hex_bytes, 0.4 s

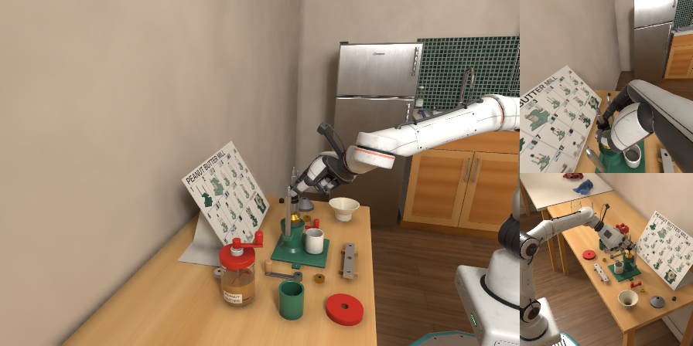R 100 363 864, -68 71 20, 28 0 96, 13, tips 22 41 176, 23 86 179, 10 64 89, -15 60 80, -31 59 72. Base. Camera 568, 0 34 94, 100 1 0

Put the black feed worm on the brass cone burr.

7297FF8DE800800800FFF800800800800800800800800800800800800800800800800800800
